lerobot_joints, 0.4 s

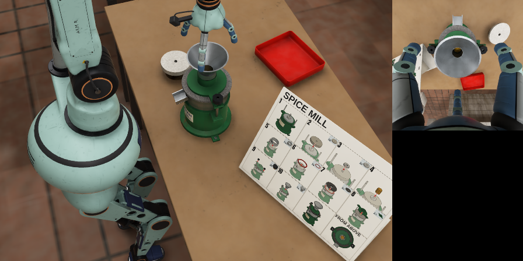R joints 1 -14 124 1 62 -61, 292 -2 329, -1 1 -100, 51 86 0, 142, tips 0 -82 147, 71 41 147, -71 41 147. Torso joints 269. Base. Camera -63 -894 1275, 20 54 -82, 94 -34 0
{"j1.pos": 0.7, "j2.pos": -14.3, "j3.pos": 124.4, "j4.pos": 0.6, "j5.pos": 62.1, "j6.pos": -60.5, "grip.pos": 100, "thumb_x.pos": 0.0, "thumb_y.pos": -81.8, "thumb_z.pos": 146.7, "index_x.pos": 70.8, "index_y.pos": 40.8, "index_z.pos": 146.7, "middle_x.pos": -70.8, "middle_y.pos": 40.8, "middle_z.pos": 146.7, "t1.pos": 269.3, "forward.pos": 0.0, "left.pos": 0.0, "turn_left.pos": 0.0}

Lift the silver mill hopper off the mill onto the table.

{"j1.pos": 0.7, "j2.pos": -9.4, "j3.pos": 129.7, "j4.pos": 0.6, "j5.pos": 51.5, "j6.pos": -60.6, "grip.pos": 100, "thumb_x.pos": 0.0, "thumb_y.pos": -81.8, "thumb_z.pos": 146.7, "index_x.pos": 70.7, "index_y.pos": 40.7, "index_z.pos": 146.8, "middle_x.pos": -70.7, "middle_y.pos": 40.7, "middle_z.pos": 146.8, "t1.pos": 269.3, "forward.pos": -0.2, "left.pos": 0.1, "turn_left.pos": 0.0}
